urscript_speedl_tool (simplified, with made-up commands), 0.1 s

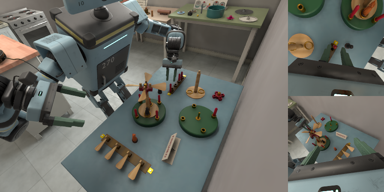R -226 320 298, 78 59 20, 23 1 -97, 110. L 108 589 736, -12 92 -37, -95 0 31, 32. Base. Camera 700, -7 70 71, 99 10 0

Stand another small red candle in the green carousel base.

right: speedl(in_tool([0.000, 0.000, 0.000, 0.00, 0.00, 0.00]), a=5)
right: rq_move(0)
left: speedl(in_tool([0.002, -0.003, 0.005, 0.00, 0.00, 0.00]), a=5)
left: rq_move(181)
set_base([0.000, 0.000, 0.00])
